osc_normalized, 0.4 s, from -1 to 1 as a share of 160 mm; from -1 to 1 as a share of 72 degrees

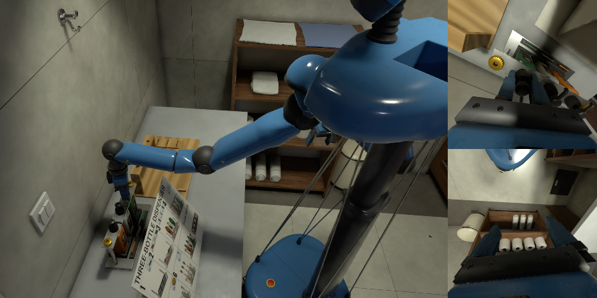R 250 -230 959, 24 -2 -97, 45 89 9, 94. L 508 638 994, 0 0 -100, -91 41 0, 31. Base. Camera -352 888 1979, 56 -49 -67, -64 -77 2

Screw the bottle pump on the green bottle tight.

[0.000, 0.000, 0.000, 0.000, 0.000, 0.000, -1.00, 0.001, 0.000, -0.002, 0.000, 0.001, -0.401, 0.59, 0.000, 0.000, 0.000]
